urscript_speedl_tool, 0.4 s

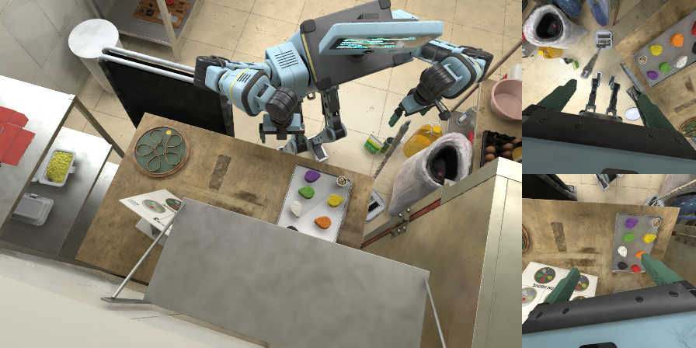R 84 1056 517, 7 100 -4, 100 -8 -3, 110. L 508 1044 596, 0 100 0, -93 0 -37, 110. Base. Camera 2247, 1 94 35, 100 -1 0

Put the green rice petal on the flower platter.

speedl(in_tool([-0.049, -0.083, 0.080, -0.17, -0.03, 0.82]), a=5) # right
rq_move(0) # right
speedl(in_tool([0.000, 0.000, 0.000, 0.00, 0.00, 0.00]), a=5) # left
rq_move(0) # left
set_base([0.000, 0.000, 0.000])
